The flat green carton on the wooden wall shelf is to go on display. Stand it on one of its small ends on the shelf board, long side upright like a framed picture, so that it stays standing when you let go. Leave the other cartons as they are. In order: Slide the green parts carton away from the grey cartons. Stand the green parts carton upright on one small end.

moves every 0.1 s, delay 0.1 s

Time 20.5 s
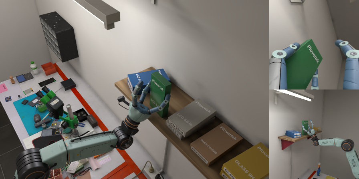C542 R522652426550420533510467406111t500446650i562536647m447535648e415690365

hold
hold
R501502500
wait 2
Rt500501500m501498500
R500501500t500499500m501500500
R499500499t500498500i502501500m498501500
R498500498t500496500i504502500m496502500
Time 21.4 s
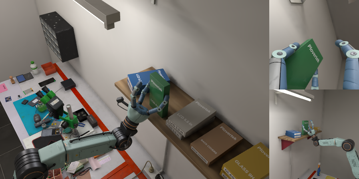C542 R521652425550420534510467406112t500444650i563536647m446536648e414690364

R494499496t500485500i508505500m488505500
R490499493t500477498m486505499
R484500489t500480497m488503499
R479500486t500488497m494501499
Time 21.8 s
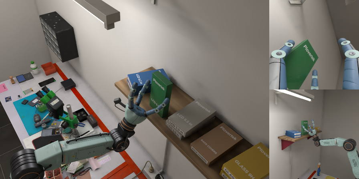C542 R518652423550420534510467406139t500426649i571541646m434541648e411688363

R475499484m497500499
R475499484t500498499
R478500486
R483500489
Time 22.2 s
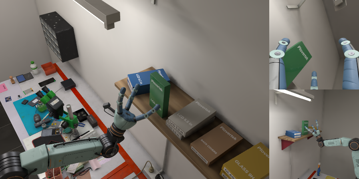C542 R508652416550420534510467406142t500419647i571541647m430541647e401685358

R488500493
R493500496
R497500498
hold
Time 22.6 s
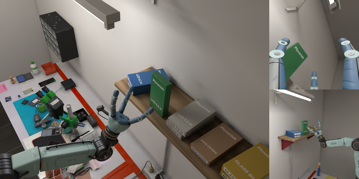C542 R503652413550420534510467406142t500419647i571541647m429541647e395683355

hold
hold
hold
hold
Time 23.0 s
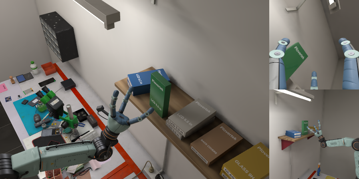C542 R503652413550420534510467406142t500419647i571541647m429541647e395683355

hold
hold
hold
hold
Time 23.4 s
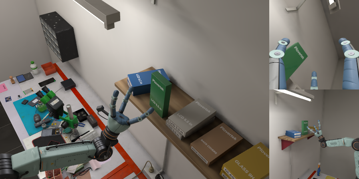C542 R503652413550420534510467406142t500419647i571541647m429541647e395683355

hold
hold
hold
hold
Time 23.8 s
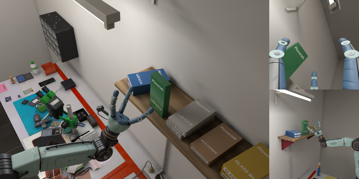C542 R503652413550420534510467406142t500419647i571541647m429541647e395683355

hold
hold
hold
hold
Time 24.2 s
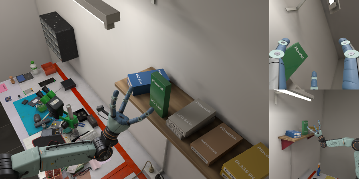C542 R503652413550420534510467406142t500419647i571541647m429541647e395683355

hold
hold
hold
hold
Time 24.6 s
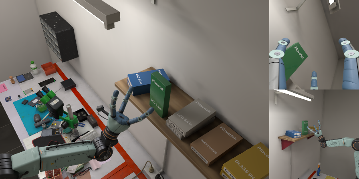C542 R503652413550420534510467406142t500419647i571541647m429541647e395683355

done
